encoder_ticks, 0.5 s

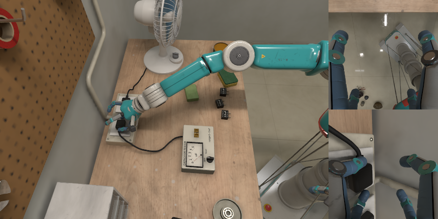R joints 76 66 -107 40 -92 22 -85, 648 -716 94, 64 -46 -62, -12 -86 50, 70, tips 0 -42 123, 42 0 123, 0 42 123, -43 0 123. L joints 110 20 -72 74 -72 96 -11, 416 -49 258, 0 0 -100, 0 -100 0, 126, tips 0 73 123, 73 0 123, 0 -73 123, -73 0 123. Torso joints 466. Camera 753 -241 814, -32 -45 -83, -77 64 -4
2908,2805,826,2499,1005,2296,1081,70,0,-42,123,42,0,123,0,42,123,-43,0,123,3304,2272,1234,2894,1232,3141,1927,126,0,73,123,73,0,123,0,-73,123,-73,0,123,466

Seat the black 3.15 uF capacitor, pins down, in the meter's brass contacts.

3078,2950,734,2758,956,2420,1279,55,0,-41,123,41,0,122,0,41,123,-41,0,123,3306,2272,1231,2893,1234,3140,1925,126,0,73,123,73,0,123,0,-73,123,-73,0,123,466
